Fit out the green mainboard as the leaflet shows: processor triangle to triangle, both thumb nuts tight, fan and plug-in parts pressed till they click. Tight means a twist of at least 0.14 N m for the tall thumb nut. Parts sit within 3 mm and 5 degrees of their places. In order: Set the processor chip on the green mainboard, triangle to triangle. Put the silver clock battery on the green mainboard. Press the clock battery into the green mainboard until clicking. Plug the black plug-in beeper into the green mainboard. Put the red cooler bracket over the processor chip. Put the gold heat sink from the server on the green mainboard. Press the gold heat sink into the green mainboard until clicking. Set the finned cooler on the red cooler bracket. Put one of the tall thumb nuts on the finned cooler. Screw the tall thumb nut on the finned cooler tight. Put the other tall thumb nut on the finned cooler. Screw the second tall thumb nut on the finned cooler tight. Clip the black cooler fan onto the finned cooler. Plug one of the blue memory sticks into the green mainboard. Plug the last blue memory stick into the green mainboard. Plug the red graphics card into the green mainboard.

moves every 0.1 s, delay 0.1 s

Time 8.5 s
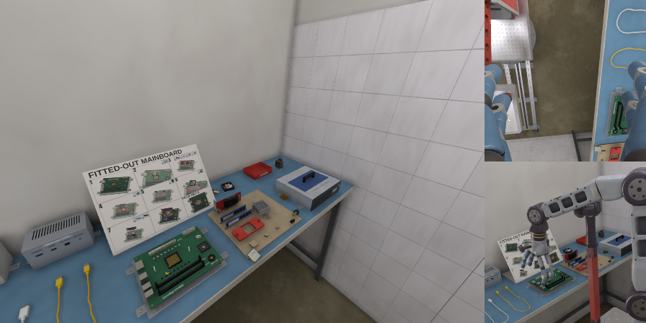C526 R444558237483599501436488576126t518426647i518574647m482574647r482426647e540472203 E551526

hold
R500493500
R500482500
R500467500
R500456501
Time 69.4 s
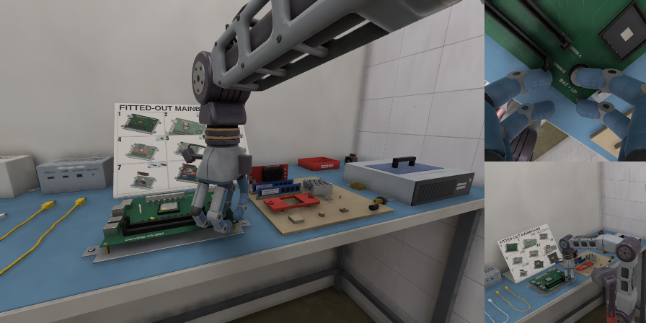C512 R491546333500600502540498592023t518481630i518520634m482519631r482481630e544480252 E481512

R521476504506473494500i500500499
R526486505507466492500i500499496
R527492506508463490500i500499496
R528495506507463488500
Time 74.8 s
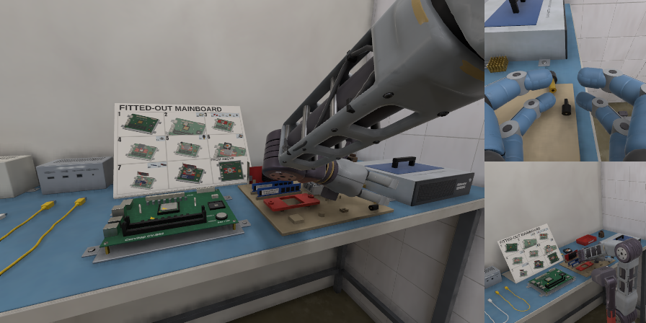C512 R574540353589535530532500405022t518481630i518519631m482520646r482481646e542480250 E481512

R500515500500499500500
R500511501
R500508500
hold
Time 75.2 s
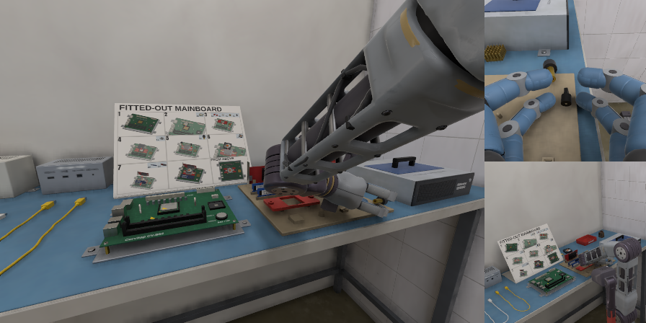C512 R574545353588535531533500406022t518481630i518519631m482520646r482481646e541480252 E481512

hold
hold
R500499500r500500501
hold
hold
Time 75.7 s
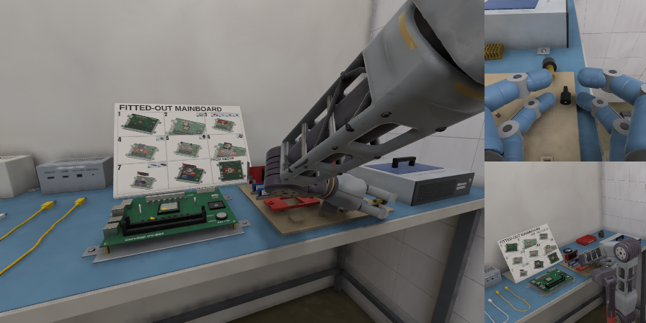C512 R574545353588535531533500406022t518481630i518519631m482520646r482480647e541480252 E481512

hold
Rm500491497r500509497
hold
Rm500491497r500509497
Rm500492497r500509496
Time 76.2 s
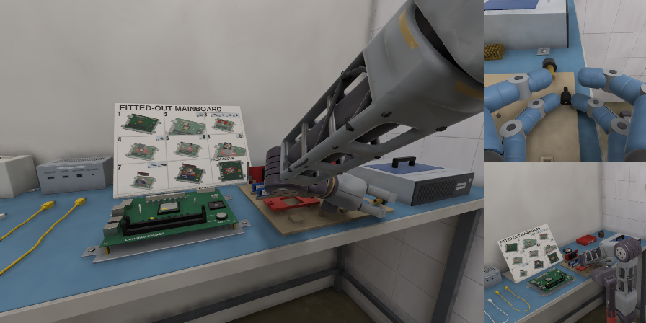C512 R574545353588535531533500406022t518481630i518519631m482513644r482487645e541480252 E481512

Rm500491496
hold
hold
hold
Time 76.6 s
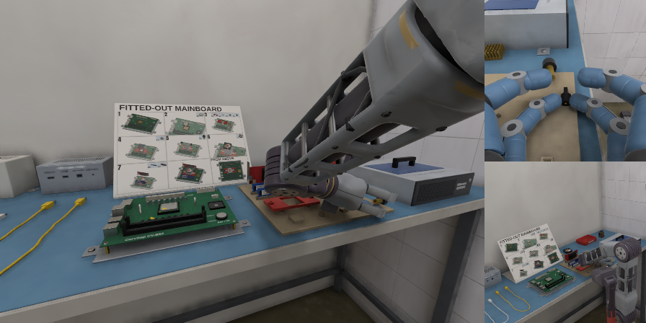C512 R574545353588535531533500406023t518481630i518519631m482512643r482488644e541480252 E481512

hold
R499485500
R497471500503500502500
R486467501513503509500
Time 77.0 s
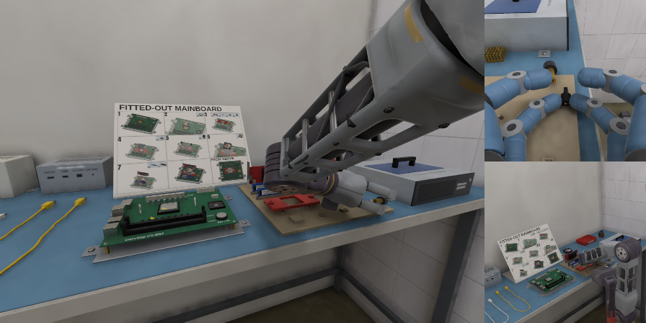C512 R574540353588535532533501406022t518481630i518519631m482512643r482488644e542480249 E481512

R474474502523506517500
R466483503529509522500
R465490502530510524500
R465496503529512525500
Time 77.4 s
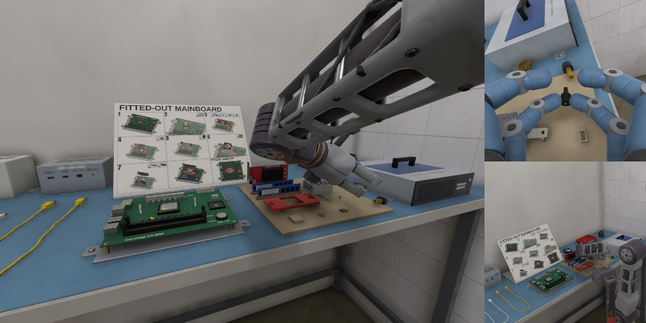C512 R562532353580546537518541411022t518481630i518519631m482512643r482488644e546480244 E481512

R464497503528513525500
R464498503526515526500
R464498503525516526500
R463498503524518527500
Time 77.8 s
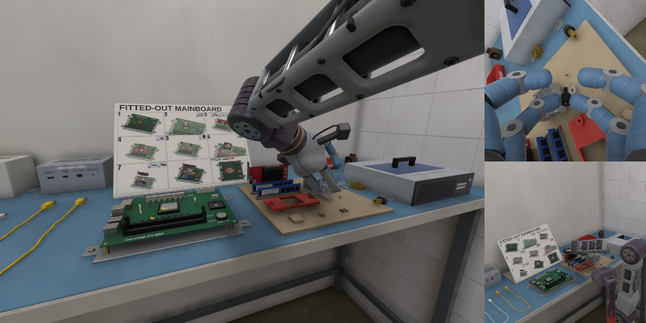C512 R547531355570559541480571432022t518481630i518519631m482512643r482488644e546480246 E481512

R462498504522520527500
R462498504521521527500
R462498504519523526500
R462498503518525526500
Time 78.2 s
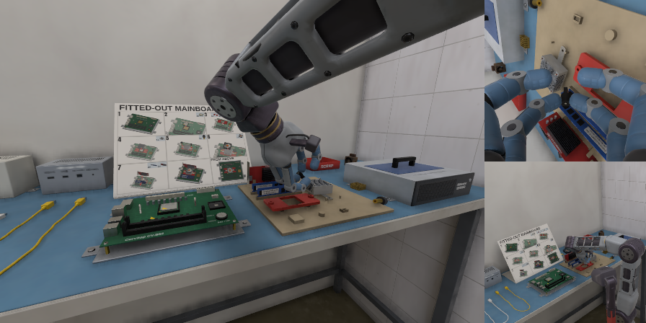C512 R531531356558570541438571466022t518481630i518519631m482512643r482488644e545480250 E481512

R461498504516526526500
R461497504515527525500
R460498504513529524500
R459498504511531523500
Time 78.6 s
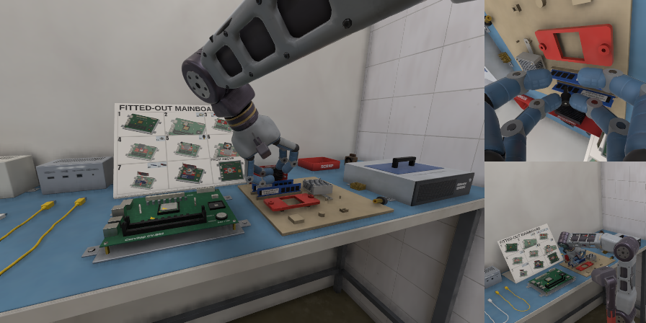C512 R514530358547580537412547508022t518481630i518519631m482512643r482488644e541479257 E481512

R459498505510532522500
R459498505509533520500
R458498505508534518500
R457499505506536516500
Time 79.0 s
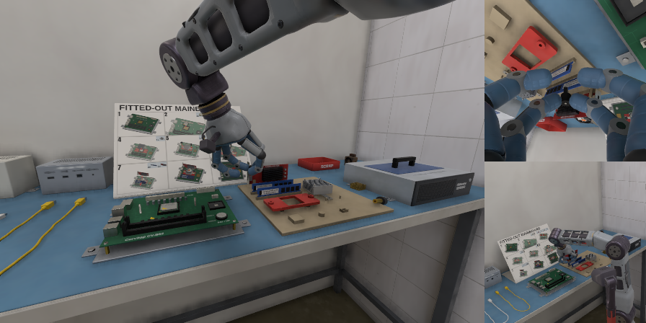C512 R497529359538588528417519553022t518481630i518519631m482512643r482488644e533480267 E481512

R458500505505537515500
R458503505505537513500
R460508505504536510500
R470521503502526507500
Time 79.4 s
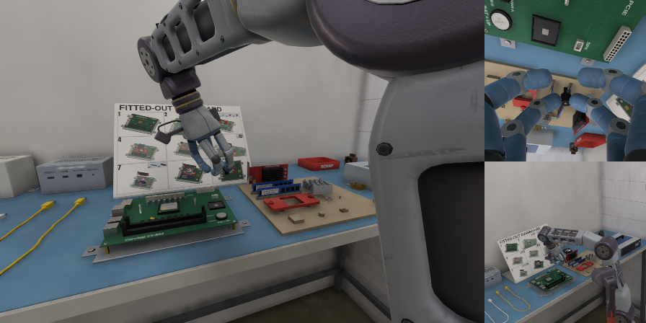C512 R480531360533593515452503588022t518481630i518519631m482512643r482488644e522483280 E481512

R484529502501514504500
R495522500501505502500
hold
hold
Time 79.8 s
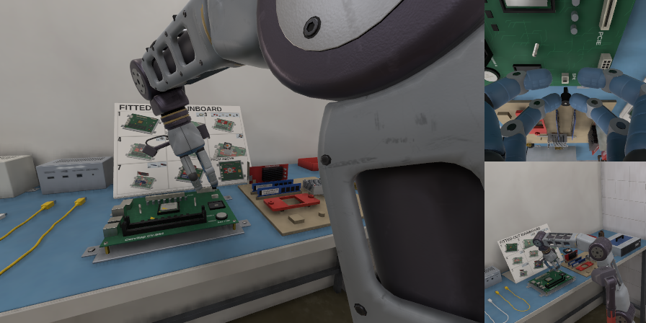C512 R476539360532594512464500593022t518481630i518519631m482512643r482488644e519484282 E481512

R501500500500500500500
hold
R500500500500502500500
R500500501500504500500
R499501501500506500500
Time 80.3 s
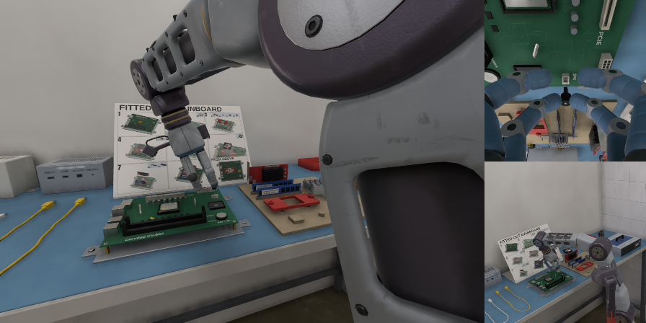C512 R476539360532594511467500594022t518481630i518519631m482512643r482488644e519484282 E481512

R499501501500507500500
R499503501500506500500
R500505501
R500506500
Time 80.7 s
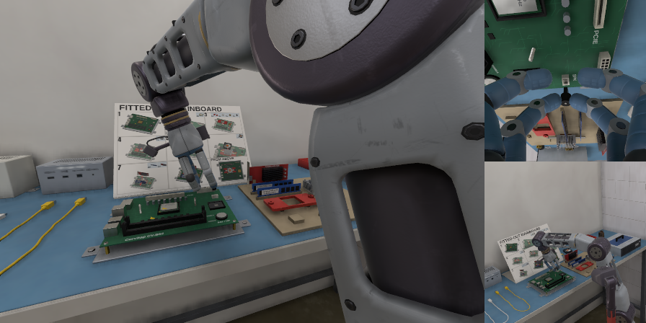C512 R476540361533594509474500597022t518481630i518519631m482512643r482488644e518484284 E481512

R500506499
R500506500
R500506500
R500506500
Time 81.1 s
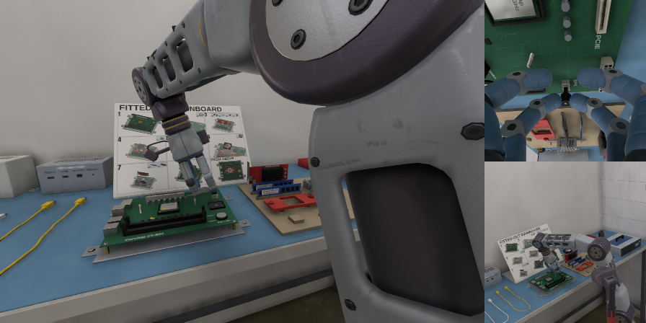C512 R476542361533594509474500596022t518481630i518519631m482512643r482488644e518484284 E481512

R500506500
R500505500
hold
R500500500
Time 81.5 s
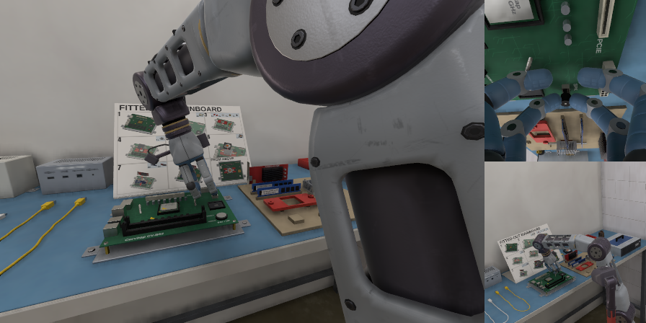C512 R476544361533594509474500596022t518481630i518519631m482512643r482488644e518484284 E481512

hold
hold
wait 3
Rm500504499r500496499
hold
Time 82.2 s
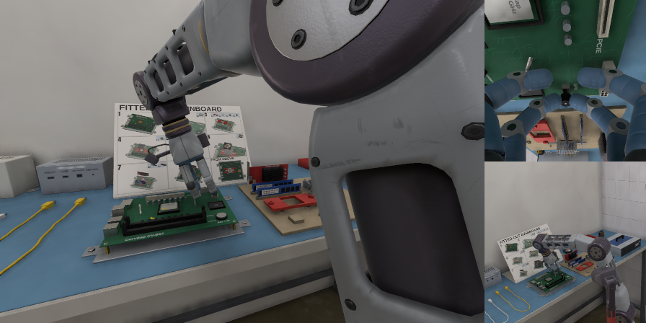C512 R476544361533594509474500596022t518481630i518519631m482512643r482487644e518484284 E481512

Rr500496499
Rm500504499r500495500
Rm500505500r500494501
Rm500506501
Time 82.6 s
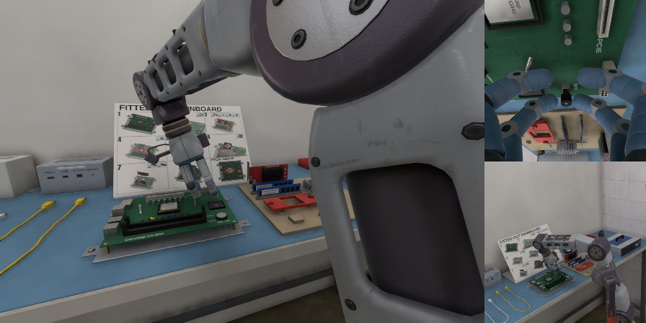C512 R476544361533594509474500596022t518481630i518519631m482517642r482482644e518484284 E481512

Rm500506501
hold
Rr500499500
hold
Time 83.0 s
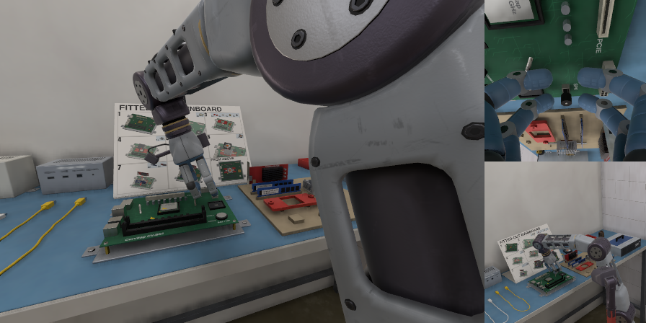C512 R476544361533594509474500596022t518481630i518519631m482523643r482479644e518484284 E481512

hold
R500496500
R500492500
R502488501m500499501r500500501
R503489501m500498501
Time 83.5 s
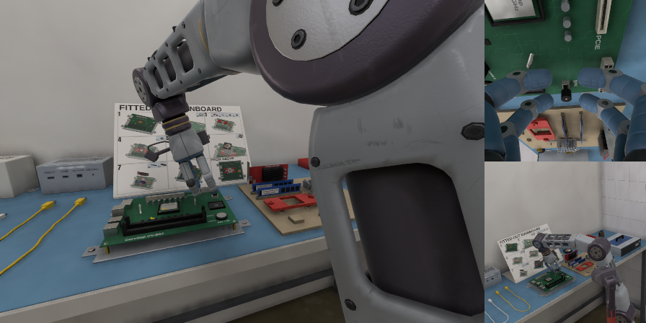C512 R476541361533594509474500596022t518481630i518519631m482523643r482478644e518484284 E481512

R503492501m500496501r500501501
Rm500497501r500501501
Rm500498501
Rm500500502r500500501
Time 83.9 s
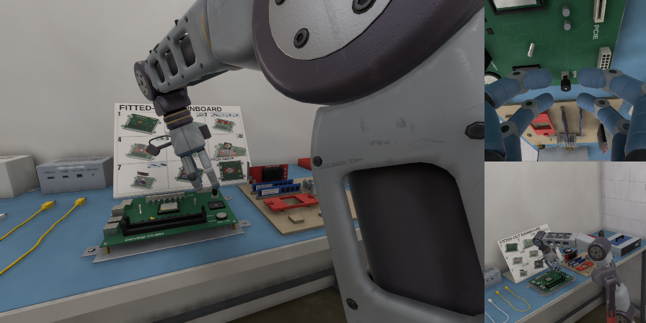C512 R477539361533594509474500596022t518481630i518519631m482520646r482479646e519484284 E481512

hold
Rm500496501r500504501
Rm500496501
Rm500496501r500504501
Rm500496501r500505500
Rm500495500r500506500
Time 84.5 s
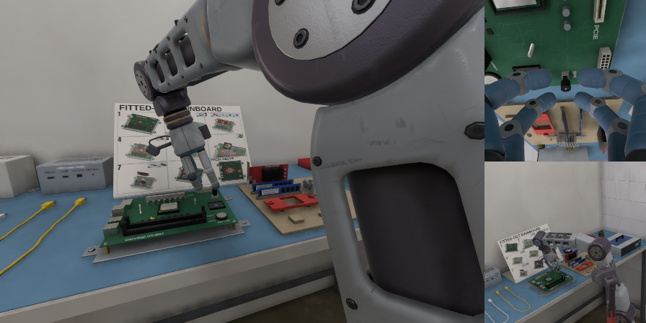C512 R477539361533594509474500596022t518481630i518519631m482517647r482482647e519484284 E481512

Rm500494499r500506499
Rm500494499r500506499
Rm500494499r500507499
Rm500495499r500506499
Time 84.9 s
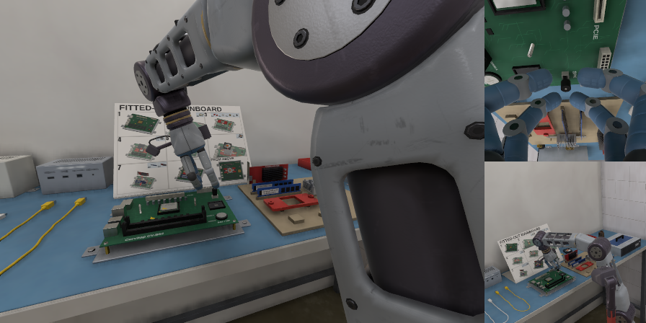C512 R477539361533594509474500596022t518481630i518519631m482510646r482489647e519484284 E481512

hold
hold
R500503500
R499505501
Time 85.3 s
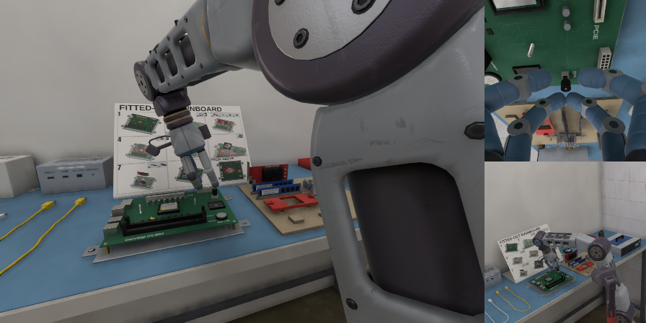C512 R477539361533594509474500596022t518481630i518519631m482507646r482493646e519484284 E481512

R499506501
R500505500
R500505500
R500505500m500497499
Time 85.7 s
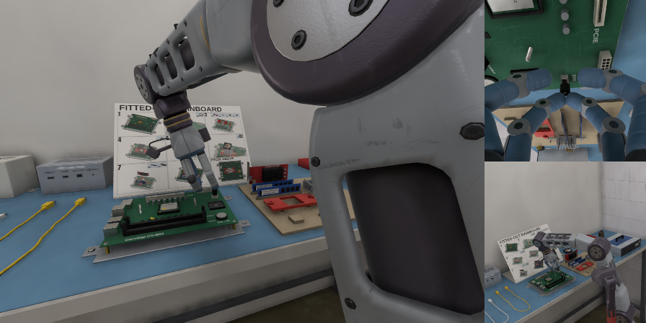C512 R477540360533594509473500596022t518481630i518519631m482508646r482494645e519484283 E481512

R500505501m500495498
Rm500493498
Rm500492497
hold
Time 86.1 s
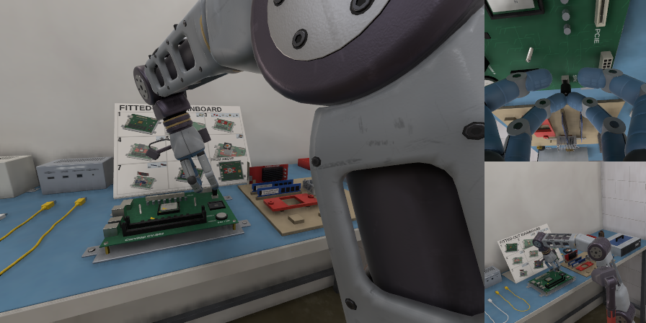C512 R477540360533594509473500596023t518481630i518519631m482508646r482494645e519484283 E481512

Rm500491496
hold
R500506500
hold
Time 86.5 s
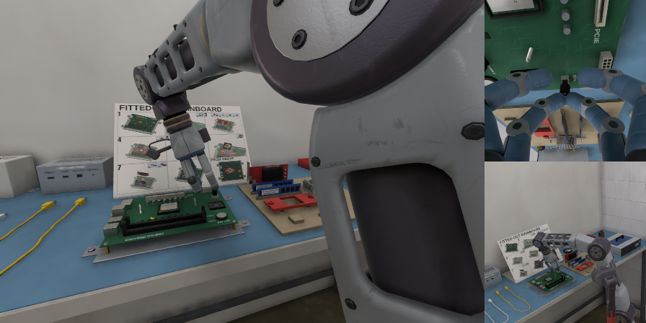C512 R477541360533594509473500596022t518481630i518519631m482507646r482493645e519484283 E481512

R500507501
hold
hold
Rm500501500
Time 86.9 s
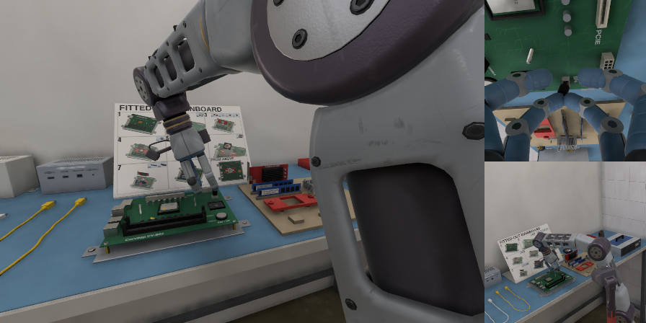C512 R477541360533594509473500596022t518481630i518519631m482505645r482492645e519484283 E481512

hold
hold
hold
R500500500500500500500r500501500
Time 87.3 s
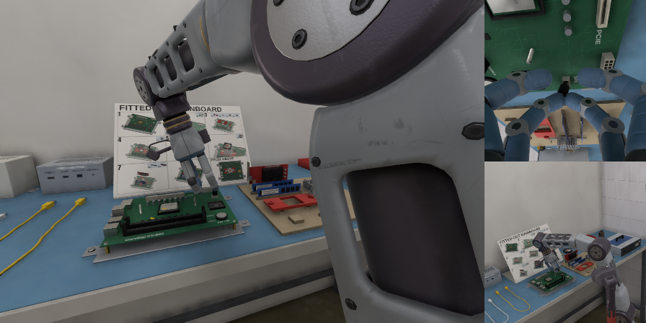C512 R477541360533594509473500596023t518481630i518519631m482507645r482492645e519484283 E481512

hold
Rr500501500
Rm500499500
hold
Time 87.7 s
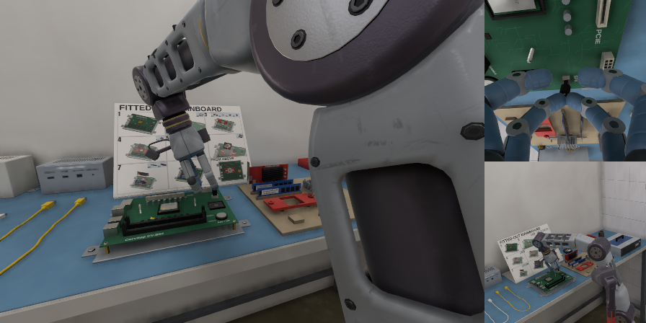C512 R477541361534594509474500597022t518481630i518519631m482508646r482493645e518484284 E481512

hold
R500505501500500501500
R500507502
R500507502m500497499
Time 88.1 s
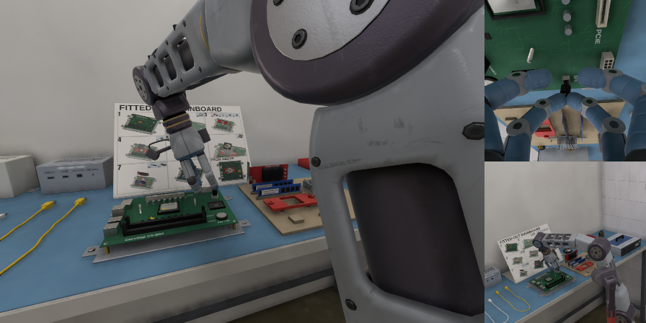C512 R477541361533594509474500597022t518481630i518519631m482508646r482494644e518484284 E481512

Rm500496499
Rm500495498
Rm500494498r500500501
R501506501m500493498
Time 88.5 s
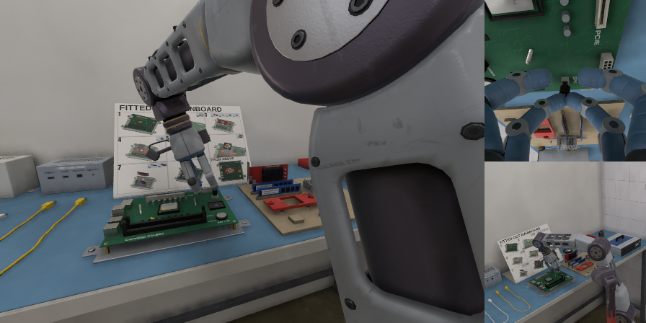C512 R477541360533594509474500596023t518481630i518519631m482507646r482494644e519484283 E481512

hold
R501507501
R500508501m500496499r500502500
Rm500497499
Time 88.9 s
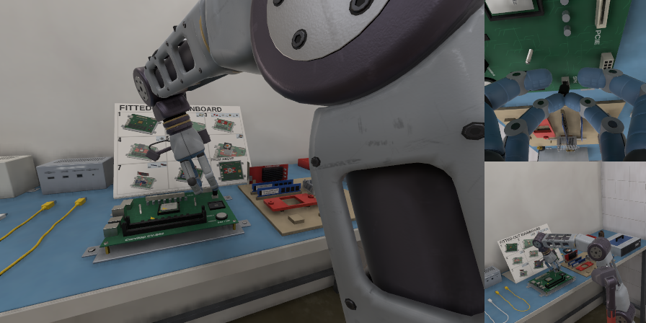C512 R477541360533594509474500596022t518481630i518519631m482505645r482492644e519484283 E481512

Rm500496499r500502501
hold
hold
R500508502
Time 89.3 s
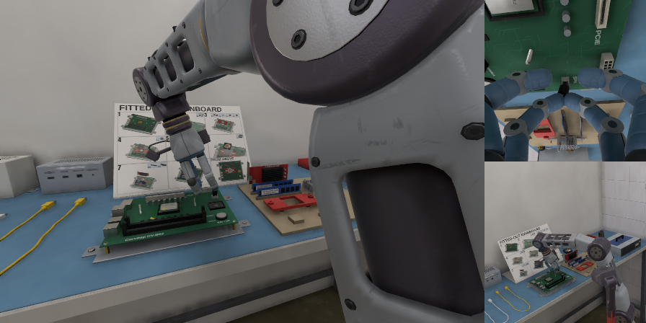C512 R477541360534594509474500596022t518481630i518519631m482505645r482492644e519484283 E481512

hold
R500508503
R500508503
R500508504
